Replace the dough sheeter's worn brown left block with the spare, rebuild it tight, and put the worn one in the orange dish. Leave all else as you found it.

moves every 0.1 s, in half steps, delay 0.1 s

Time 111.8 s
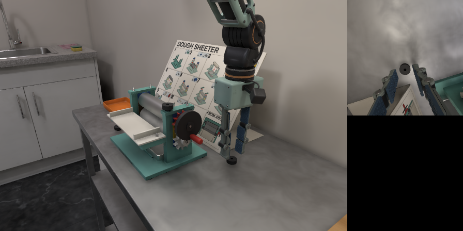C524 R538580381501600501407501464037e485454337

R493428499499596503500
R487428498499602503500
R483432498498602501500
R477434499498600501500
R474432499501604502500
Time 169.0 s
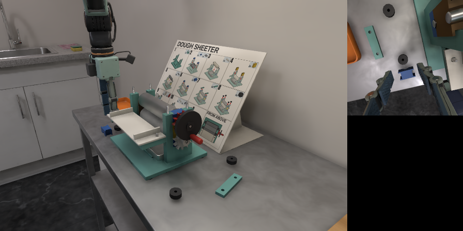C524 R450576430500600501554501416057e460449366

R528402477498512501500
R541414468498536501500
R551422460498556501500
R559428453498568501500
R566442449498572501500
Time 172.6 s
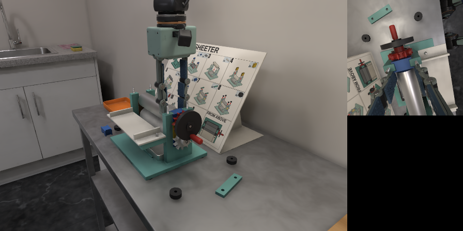C524 R501555388500600500416500446042e458429334

R502452499
R503456496
R505466488
R514476467
R523482443
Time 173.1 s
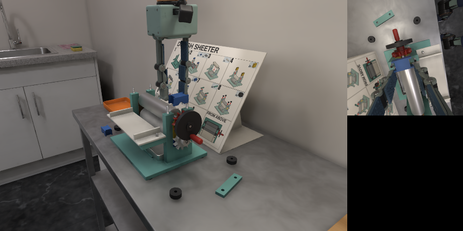C524 R502545386500600500416500446042e454426331

R530490423
R535500411
R538514405
R536530409
R531548416
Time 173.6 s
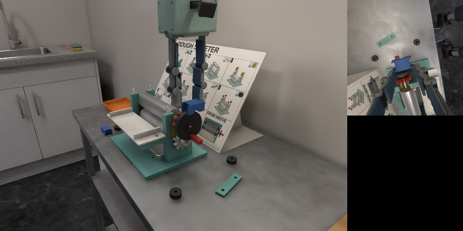C524 R509544365500600500416500446042e452423322

R523566427
R517580440
R510588453
R505592460
R503596464
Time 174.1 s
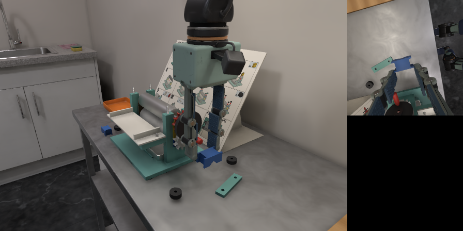C524 R514563346499600500416500446042e462428318

R501592469
R503578480
R501560490
R501540497
R499524498
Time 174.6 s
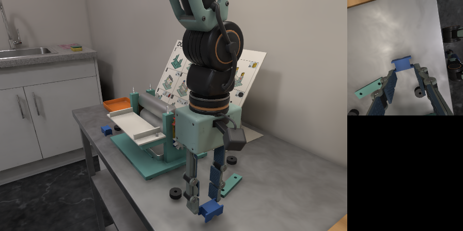C524 R515586339500600500416500446042e477439319

R500510500
hold
hold
R500502500500500500517
hold
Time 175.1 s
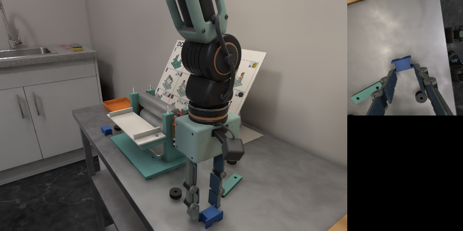C524 R515588339500600500416500446042e479441320

R500502500
hold
R500488500
R500470500
R499446503
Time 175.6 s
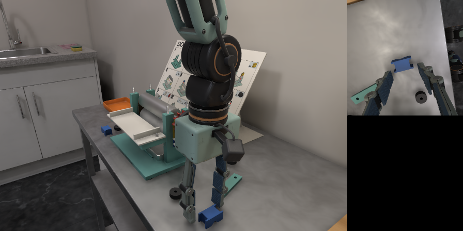C524 R515588339500600500416500446059e478440320

R498424505499500503500
R495410512
R492404523497500504500
R486402533497500504500
R483408544498500505500
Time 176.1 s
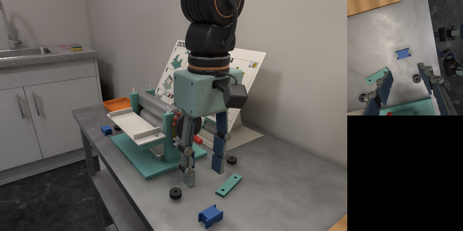C524 R514567342499600499416499446059e465430317

R479418553497500506500
R476422567
R470436577496500505500
R467450585
R467466592498500505500
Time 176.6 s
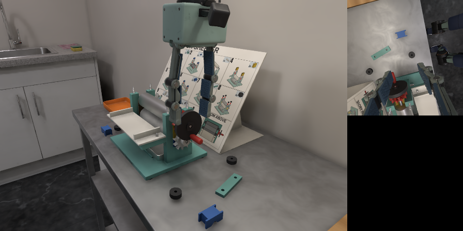C524 R507543360495600496416494446059e452423322

R463480594498500505500
R461498598498500505500
R461512598497500504500
R466526590497500504500
R469538579
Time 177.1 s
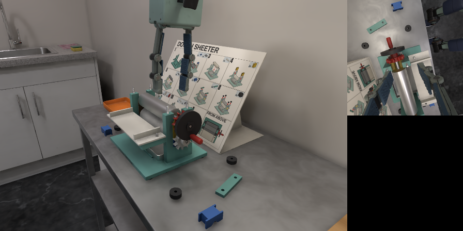C524 R499541384492599494416490446059e456427331

R475542562499500503500
R485538538501500502500
R494526517
hold
hold
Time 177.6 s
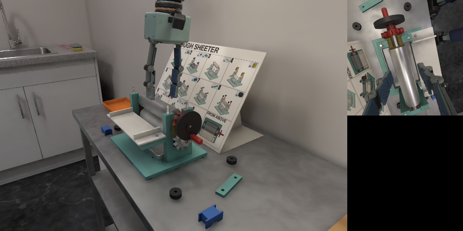C524 R494550398490599493417487446059e462434341

R500500500
hold
R500506500
R500518500
R500534500
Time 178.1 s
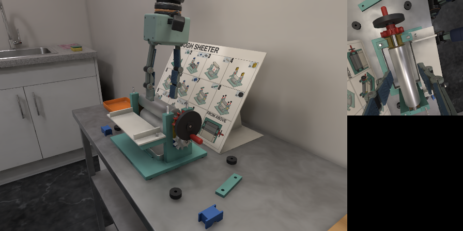C524 R494551398490599493417488446059e462434341

R501544502
R501544502
R500536500
R499522498
hold
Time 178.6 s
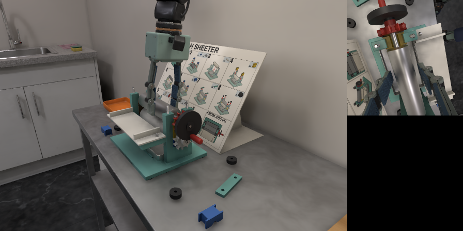C524 R494561398490599493417488446059e466438344

R500502500
hold
hold
R500498500500500500460
R500498500500500500460
R500500500500500500460
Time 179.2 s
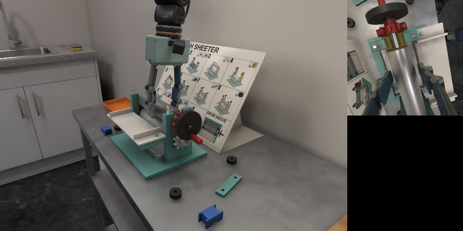C524 R494562398490599493417488446058e466438344

R500500500500500500460
R500502500500500500490
R500502500500500500490
R500502500500500500490
hold
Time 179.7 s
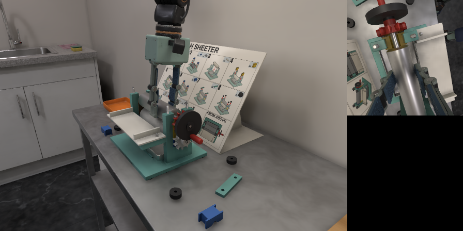C524 R494562398490599493417488446043e466438344

R500492500
R500474500
R500454500
R501442502
R502440499
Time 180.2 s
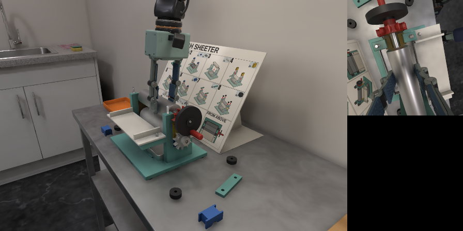C524 R494558398490599493417488446043e464436343

R503444501
R511450496
R529458486
R553462472
R572466457
